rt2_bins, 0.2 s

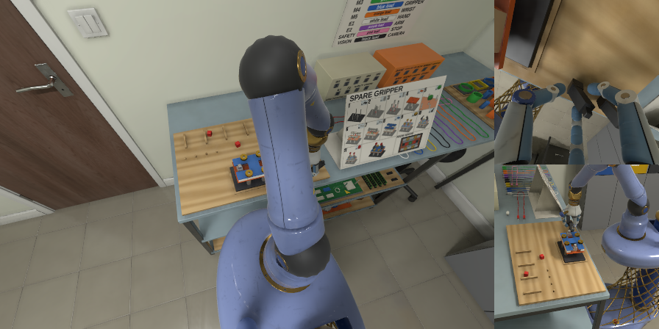R 345 -175 57, 0 0 -100, 0 -100 0, 40, tips 0 -28 146, 24 14 146, -24 14 146. Base. Head -15 57. Camera 7 132 728, 52 -14 -84, -27 -96 0

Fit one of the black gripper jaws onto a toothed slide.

0 128 128 119 128 128 128 184 128 128 128 128 128 128 128 128 128 128 128 128 128 128
